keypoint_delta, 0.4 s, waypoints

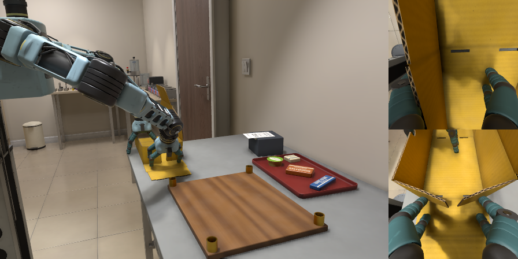R -128 370 1070, -19 76 62, 96 0 29, 91, tips 19 -54 131, 19 53 131, -19 53 131, -19 -53 131. L -242 387 1255, -1 100 0, 97 1 25, 112, tips 18 65 131, 19 -66 131, -19 -66 131, -19 66 131. Base. Camera 401, -1 24 97, 100 4 0

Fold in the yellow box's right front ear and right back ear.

R485495550500512486509511488t500498500i500503500m500502500r500499500 L502509500478505493500493502t500495502i500500500m500500500r500490503
